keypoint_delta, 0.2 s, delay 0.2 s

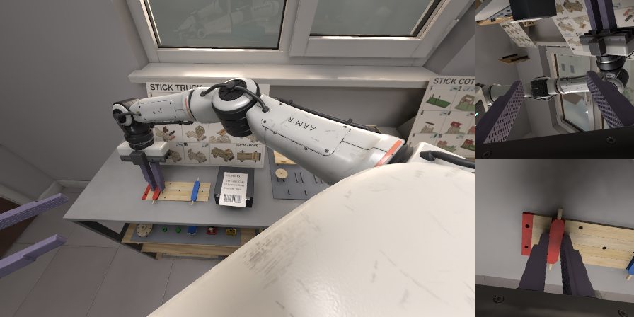R -277 477 289, -1 96 -27, 100 0 -3, 17. L -361 317 117, 84 0 55, -55 1 84, 89. Base. Head -33 49. Camera 499, 0 75 66, 100 0 0

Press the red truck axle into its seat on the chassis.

R500495500517500499483500500 L500499500 B500500500
